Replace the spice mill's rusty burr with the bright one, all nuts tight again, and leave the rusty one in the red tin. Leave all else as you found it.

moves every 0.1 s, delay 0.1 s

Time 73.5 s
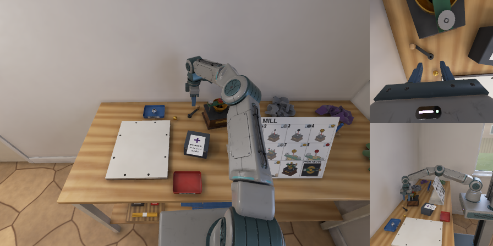C549 R510669436501600500493500400044e542590357 E497549

R529467496500558500500
R532471496499558500500e512478489
R534473496500557500500e514480490
R536476496500557501500
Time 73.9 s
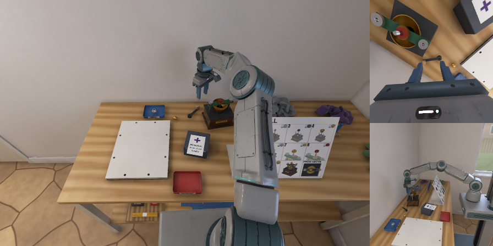C549 R522656435501600500423500436044e546579352 E497549

R537478496500557500500
R538481496500557500500
R539487496500557500500
R535501496500555500500
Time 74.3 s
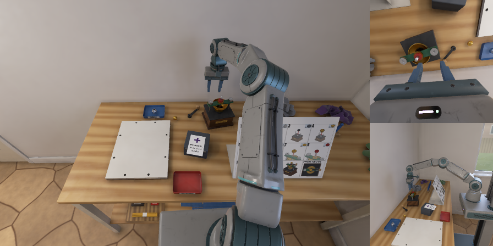C549 R537648433500600500401500511044e550572348 E497549

R526514497500549500500
R514515499500531500500
R505506499500513500500
R501500499
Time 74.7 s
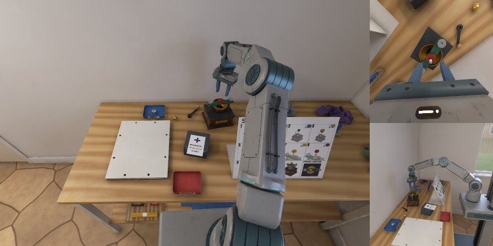C549 R546652432500600500422500563044e552570346 E497549

hold
hold
hold
R500516500e505508503
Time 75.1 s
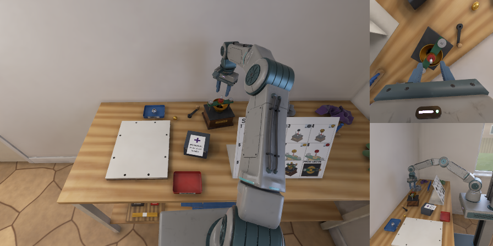C549 R546652432500600500422500563044e552570346 E497549

R500532500
R501535500
R500523501
R499511500
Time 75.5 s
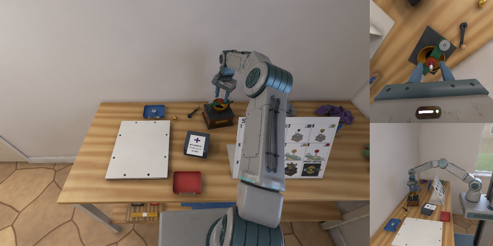C549 R546662432500600500422500563044e554574348 E497549

hold
R501500500
hold
hold
R500500500500500501460
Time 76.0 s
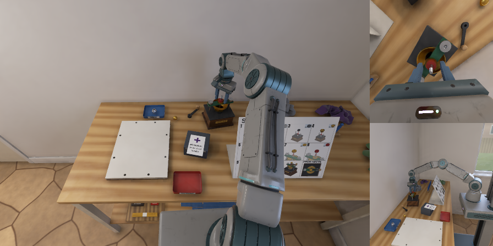C549 R546664432500600500422500563044e554575349 E497549

R500500500500500501460
R500500500500500500471
hold
hold
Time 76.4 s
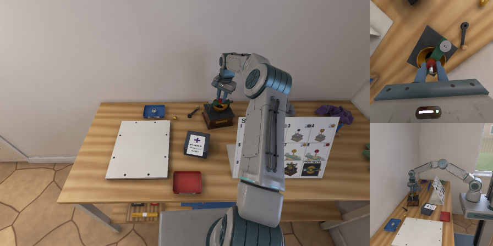C549 R546664432500600500422500563024e554575349 E497549

hold
R500488500
R500476500
R500468500
R498470497
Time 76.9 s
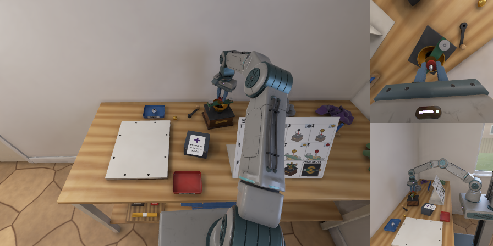C549 R546659432500600500422500563024e554573348 E497549

R488477487
R476486476
R466505467
R463523464
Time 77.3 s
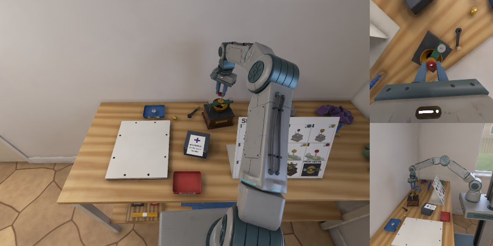C549 R542650427500600500422500563024e552564343 E497549

R464537463e492487493
R466541465
R469545469
R473550474
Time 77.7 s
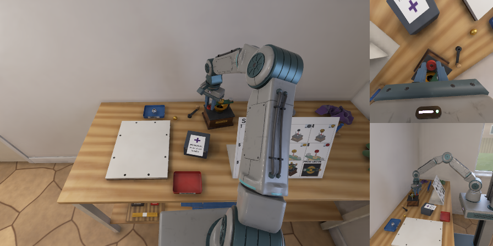C549 R527662413500600500422500563024e548558340 E497549

R478556479
R484558484
R491554490
R495546495e497527516
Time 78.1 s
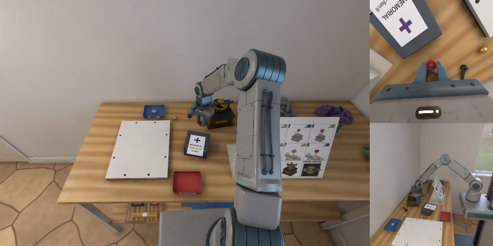C549 R518684404500600500422500563024e542564345 E497549

R498527498e501518510
R500510500e501508504
hold
hold
